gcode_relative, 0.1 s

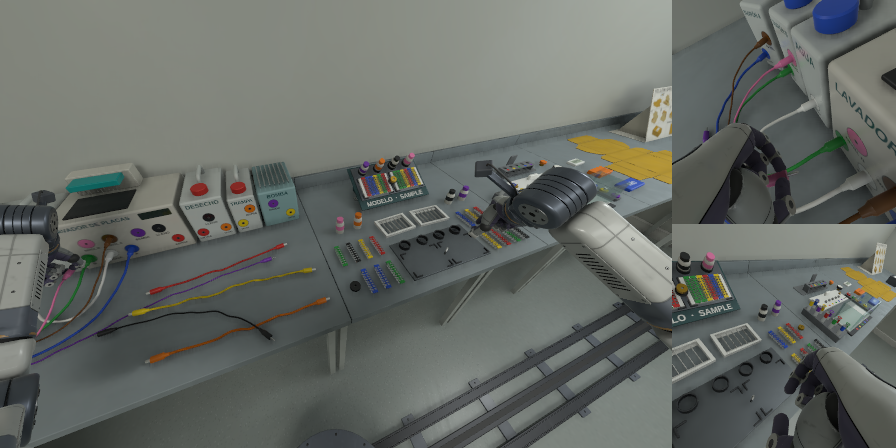R 531 -342 196, 19 22 -96, 74 -67 0, 13, tips 17 27 106, 17 67 108, 6 44 74, -10 40 66, -21 39 60. L 481 683 88, 29 -7 -96, 35 -92 17, 0, tips 17 -40 104, 18 -62 110, 6 -45 63, -10 -43 56, -22 -41 51. Base. Head 0 43. Camera 133 0 581, 73 0 -68, 0 -100 0

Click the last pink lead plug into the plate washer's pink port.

T1 G91 G1 X0.0 Y0.0 Z0.0 A0.0 B0.0 C0.0 S12.5
T2 G91 G1 X-2.5 Y-0.6 Z-0.1 A0.0 B0.0 C-0.2 S0.0
